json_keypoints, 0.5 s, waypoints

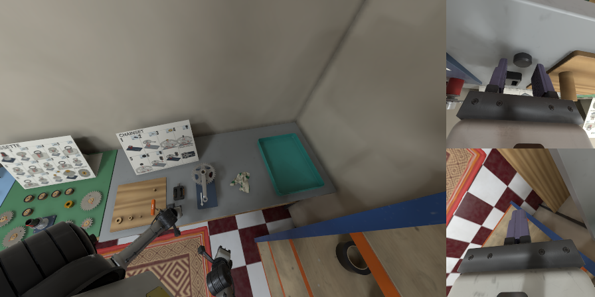R 196 33 71, 41 24 -88, 89 14 45, 0. L 201 365 27, 29 31 -91, -72 69 0, 45. Base. Head 35 57. Camera 217 40 949, 44 31 -84, 58 -81 0
{"right": {"points": [146.8, 4.6, 176.6, 186.8, 31.8, 66.3, 204.5, 34.5, 75.2]}, "left": {"points": [165.4, 327.6, 135.8, 177.0, 387.0, 27.2, 224.2, 342.1, 27.2]}, "base": [0.0, 0.0, 0.000], "head": [0.619, 0.999]}

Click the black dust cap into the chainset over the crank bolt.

{"right": {"points": [146.6, 4.6, 176.5, 186.5, 31.8, 66.2, 204.2, 34.5, 75.1]}, "left": {"points": [165.1, 327.9, 133.2, 191.1, 373.3, 24.5, 209.4, 356.0, 24.5]}, "base": [-0.1, 0.0, 0.000], "head": [0.621, 1.000]}
